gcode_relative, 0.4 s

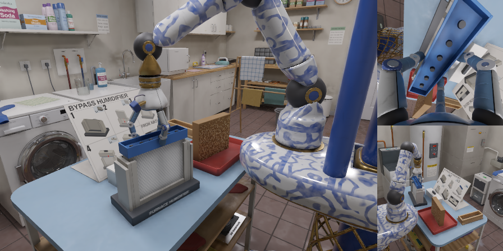R 397 331 1031, 0 0 -100, 98 -20 0, 70, tips 0 -43 147, 36 23 146, -36 23 146. Base. Camera -58 785 1294, 55 -76 -34, -81 -58 -1

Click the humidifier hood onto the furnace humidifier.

G91 G1 X-0.2 Y-1.2 Z7.8 A0.0 B0.0 C0.0 S90.3
M100 (thumb) 0.0 -8.0 -0.8
M100 (index) 7.3 2.7 0.0
M100 (middle) -7.3 2.7 0.0
